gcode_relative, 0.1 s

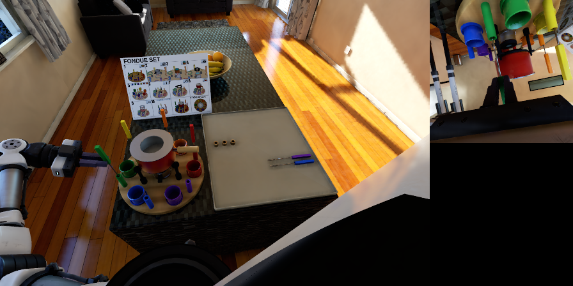R 739 91 915, -34 -87 -36, 93 -37 0, 12. Base. Camera 238 -39 1434, 57 -33 -76, -50 -87 0

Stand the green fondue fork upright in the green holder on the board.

G91 G1 X-1.5 Y-0.3 Z-11.7 A0.0 B-0.9 C0.0 S0.0
